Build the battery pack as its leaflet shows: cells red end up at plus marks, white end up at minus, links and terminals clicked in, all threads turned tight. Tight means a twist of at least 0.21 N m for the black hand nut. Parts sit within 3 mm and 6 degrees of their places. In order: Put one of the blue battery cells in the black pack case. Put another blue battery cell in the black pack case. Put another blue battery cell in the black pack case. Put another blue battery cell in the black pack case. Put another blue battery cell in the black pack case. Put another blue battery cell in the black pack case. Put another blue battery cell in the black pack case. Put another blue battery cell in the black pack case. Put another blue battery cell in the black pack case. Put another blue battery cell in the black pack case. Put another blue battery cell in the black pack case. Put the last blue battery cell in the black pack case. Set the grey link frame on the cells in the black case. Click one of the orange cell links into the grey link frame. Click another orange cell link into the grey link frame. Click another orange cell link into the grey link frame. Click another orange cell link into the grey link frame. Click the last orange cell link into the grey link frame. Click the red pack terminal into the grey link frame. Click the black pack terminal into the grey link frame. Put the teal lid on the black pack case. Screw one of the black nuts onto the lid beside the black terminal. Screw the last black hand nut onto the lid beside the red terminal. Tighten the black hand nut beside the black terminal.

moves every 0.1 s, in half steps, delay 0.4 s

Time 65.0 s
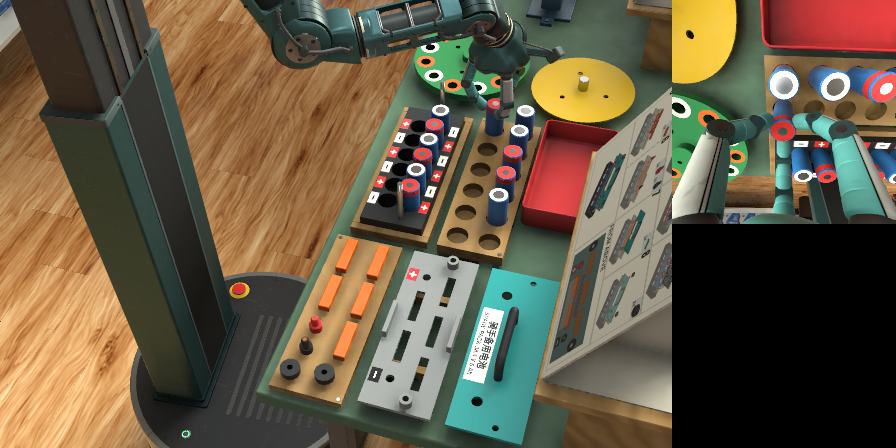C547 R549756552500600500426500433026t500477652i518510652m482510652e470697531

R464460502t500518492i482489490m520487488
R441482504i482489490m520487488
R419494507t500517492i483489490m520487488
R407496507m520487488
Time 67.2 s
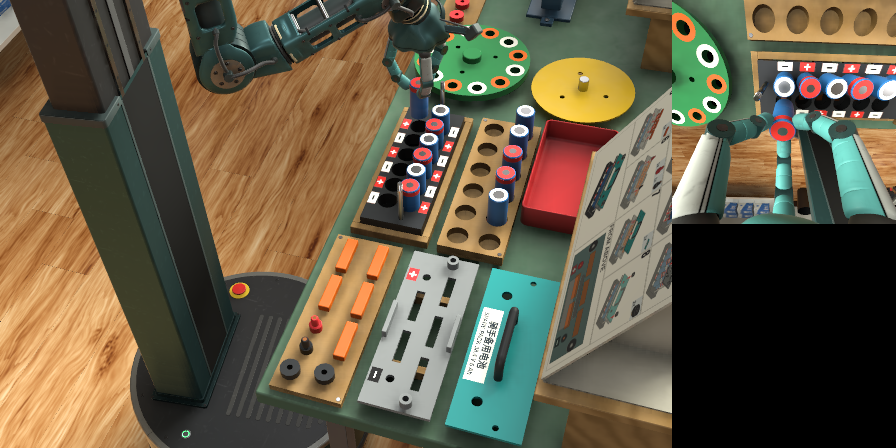C547 R516746555500600501426501433026t500478652i517510652m482510652e440703527

R500512500i483489490m519485488
R500512500i483489490m519485488
R500512500i483489490m519485488
R500514500i483489490m519485488
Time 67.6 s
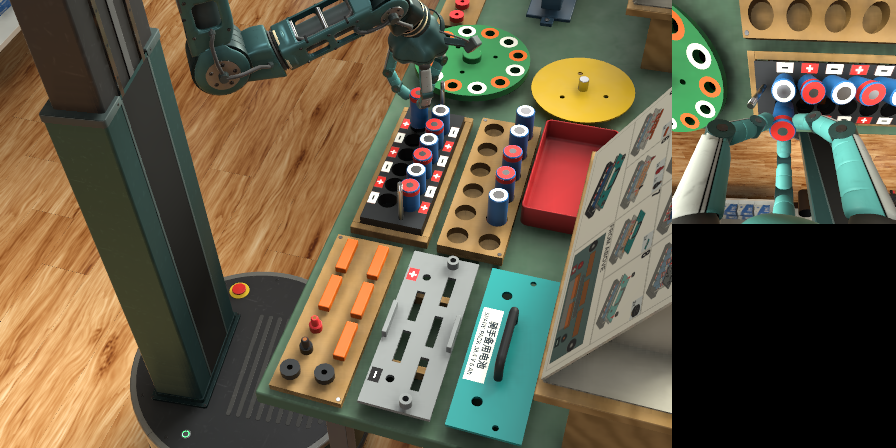C547 R516751555500600502426501433026t500478652i517510652m482510652e439703526

R498516499i483489490m519485488
R498516499i483489490m519484488
R500514500i483489490m519484488
R500510500i483489490m519484488
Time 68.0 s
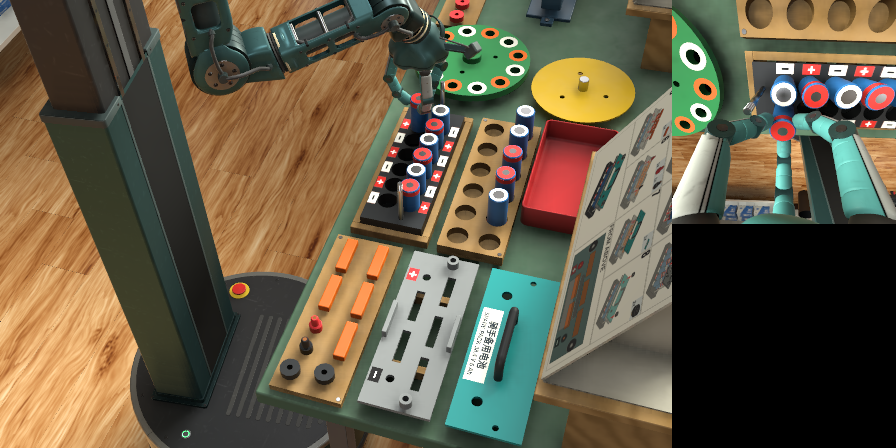C547 R516754555500600502426501433026t500478652i517510652m482510652e439703526

R500504500i483489490m518484488
Ri483489490m518484488
R500500500i483489490m518484488
Ri483489490m518484488
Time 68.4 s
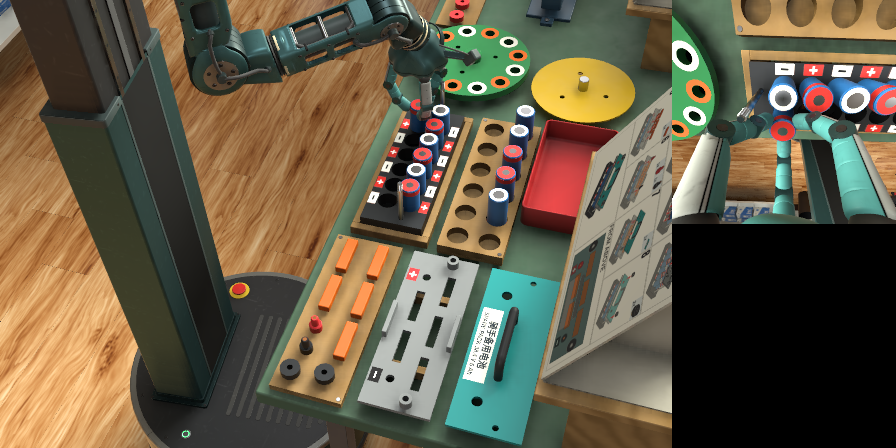C547 R516757555500600502426501433026t500478652i517510652m482510652e438703526

Ri483489490m518484488
Rt500513494i487491493m514488492
Rt500505498i496497498m505496498
Rt500499500i501500500m499500500
Rt500499500i501501500
R500500500t500498500i501501500m499501500
Rt500498500i502501500m498501500
Rt500497500i502501500
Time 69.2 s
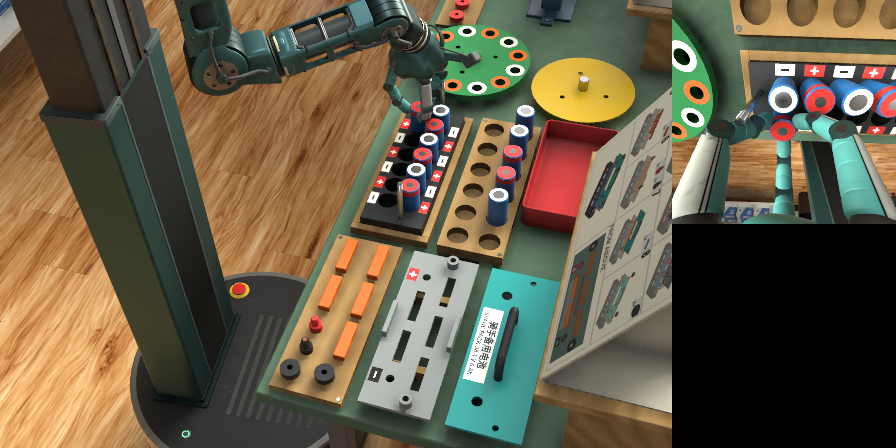C547 R516758555500600502426501433029t500476653i519511652m481511653e438703526

Ri502501500
Rt500499500i502501500
Rt500501500i502501500
R500498500
R500482500i502501500
R500464500
R500446500m498501500
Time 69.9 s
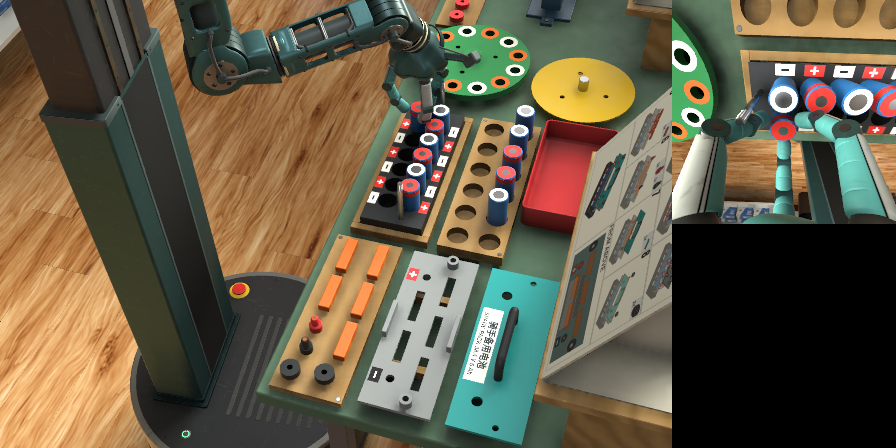C547 R516758555500600502426501433034t500472653i521512652m479512653e438703526

R502436499t500498500i502501501m497502500
R512446495
R524464488t500498500
R545482479i501501500
